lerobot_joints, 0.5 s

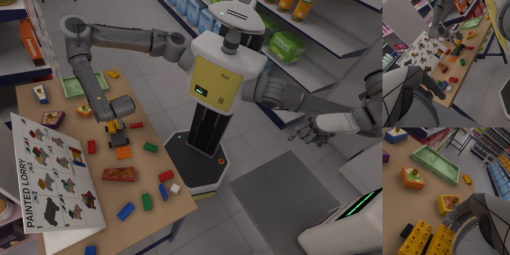R joints 84 68 -96 117 -84 102 12, 402 -312 78, 0 0 -100, -61 -79 0, 57, tips 13 14 134, 26 88 135, 7 88 135, -11 47 60. L joints -35 86 89 131 145 -94 -16, 270 398 378, 0 1 -100, -42 91 1, 55, tips 11 -2 134, 16 -100 136, 7 -47 80, -11 -44 71. Torso joints 614. Base. Camera 839 191 867, -60 -20 -77, -49 85 16
{"right_j1.pos": 83.6, "right_j2.pos": 67.9, "right_j3.pos": -96.5, "right_j4.pos": 117.4, "right_j5.pos": -84.0, "right_j6.pos": 102.0, "right_j7.pos": 12.4, "right_grip.pos": 55, "right_thumb_x.pos": 12.7, "right_thumb_y.pos": 14.4, "right_thumb_z.pos": 133.9, "right_index_x.pos": 26.1, "right_index_y.pos": 87.7, "right_index_z.pos": 135.2, "right_middle_x.pos": 6.7, "right_middle_y.pos": 88.1, "right_middle_z.pos": 135.3, "right_ring_x.pos": -10.6, "right_ring_y.pos": 46.6, "right_ring_z.pos": 60.5, "left_j1.pos": -34.9, "left_j2.pos": 86.3, "left_j3.pos": 88.6, "left_j4.pos": 130.7, "left_j5.pos": 145.2, "left_j6.pos": -93.8, "left_j7.pos": -15.8, "left_grip.pos": 53, "left_thumb_x.pos": 10.6, "left_thumb_y.pos": -2.0, "left_thumb_z.pos": 133.8, "left_index_x.pos": 16.2, "left_index_y.pos": -99.7, "left_index_z.pos": 135.5, "left_middle_x.pos": 6.6, "left_middle_y.pos": -46.7, "left_middle_z.pos": 80.2, "left_ring_x.pos": -11.1, "left_ring_y.pos": -43.8, "left_ring_z.pos": 71.3, "t1.pos": 614.2, "forward.pos": 0.0, "left.pos": 0.0, "turn_left.pos": 0.0}

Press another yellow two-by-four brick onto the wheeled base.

{"right_j1.pos": 82.1, "right_j2.pos": 67.2, "right_j3.pos": -96.9, "right_j4.pos": 115.9, "right_j5.pos": -85.7, "right_j6.pos": 101.1, "right_j7.pos": 11.6, "right_grip.pos": 41, "right_thumb_x.pos": 15.7, "right_thumb_y.pos": 51.6, "right_thumb_z.pos": 124.9, "right_index_x.pos": 23.6, "right_index_y.pos": 69.4, "right_index_z.pos": 132.4, "right_middle_x.pos": 6.5, "right_middle_y.pos": 68.5, "right_middle_z.pos": 130.3, "right_ring_x.pos": -10.9, "right_ring_y.pos": 46.0, "right_ring_z.pos": 60.6, "left_j1.pos": -34.9, "left_j2.pos": 86.3, "left_j3.pos": 88.6, "left_j4.pos": 130.7, "left_j5.pos": 145.2, "left_j6.pos": -93.8, "left_j7.pos": -15.8, "left_grip.pos": 53, "left_thumb_x.pos": 10.2, "left_thumb_y.pos": -2.7, "left_thumb_z.pos": 133.8, "left_index_x.pos": 16.2, "left_index_y.pos": -99.7, "left_index_z.pos": 135.6, "left_middle_x.pos": 6.6, "left_middle_y.pos": -46.7, "left_middle_z.pos": 80.3, "left_ring_x.pos": -11.1, "left_ring_y.pos": -44.1, "left_ring_z.pos": 70.5, "t1.pos": 614.2, "forward.pos": 0.0, "left.pos": 0.0, "turn_left.pos": 0.0}
